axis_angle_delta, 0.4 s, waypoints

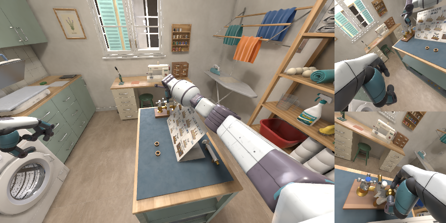R 980 -191 188, 0 1 -100, 92 -40 -1, 11, tips 24 35 133, 26 78 134, 9 54 89. L 483 422 343, -1 0 -100, -95 30 1, 17, tips 24 -32 133, 25 -85 135, 8 -54 93. Base. Camera 124 -15 707, 79 -15 -59, -18 -98 0

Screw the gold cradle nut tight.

right position: 0.2 0.1 0.0; rotation: -0.03 0.00 1.00 24.7; gripper: 1.7; thumb: 0.1 -0.4 0.0; index: 0.0 0.4 0.0; middle: 0.0 0.0 0.0
left position: 0.0 0.0 0.0; gripper: 1.7; thumb: 0.0 -0.1 0.0; index: 0.0 0.0 0.0; middle: 0.0 0.0 0.0
base: 0.0 0.0 0.0
